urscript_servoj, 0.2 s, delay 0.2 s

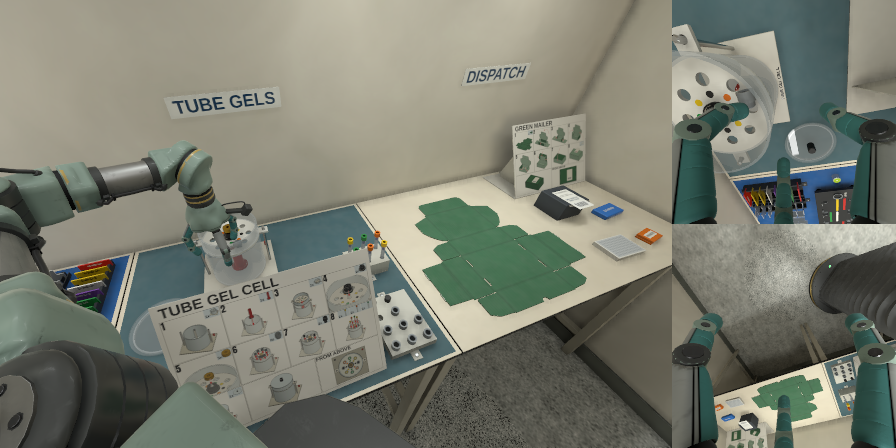R joints 5 115 19 106 -106 132 65, 309 -460 1345, 0 0 -100, 0 100 0, 142, tips 0 -82 147, 71 41 147, -71 41 147. L joints 107 89 -116 99 -121 97 -128, 355 565 1045, 0 1 -100, -32 -95 -1, 90, tips 0 53 147, 46 -26 146, -46 -27 147. Torso joints 505. Base. Head 33 40. Camera 95 46 1549, 64 41 -65, 54 -84 0
servoj([0.0942, 2.0106, 0.3385, 1.8502, -1.8563, 2.3098, 1.1342]) # right
rq_move(0) # right
set_thumb([0.000, -0.082, 0.147]) # right
set_index([0.071, 0.041, 0.147]) # right
set_middle([-0.071, 0.041, 0.147]) # right
servoj([1.8632, 1.5506, -2.0229, 1.7230, -2.1102, 1.6920, -2.2380]) # left
rq_move(94) # left
set_thumb([0.000, 0.053, 0.147]) # left
set_index([0.046, -0.026, 0.146]) # left
set_middle([-0.046, -0.027, 0.147]) # left
set_torso([0.505])
set_base([0.000, 0.000, 0.0000])
set_head([0.5718, 0.7005])

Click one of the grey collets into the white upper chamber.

servoj([0.0933, 2.0110, 0.3394, 1.8504, -1.8558, 2.3096, 1.1350]) # right
servoj([1.8349, 1.5519, -2.0352, 1.7145, -2.0923, 1.6393, -2.2152]) # left
rq_move(92) # left
set_index([0.047, -0.026, 0.146]) # left
set_base([0.000, 0.000, 0.0001])
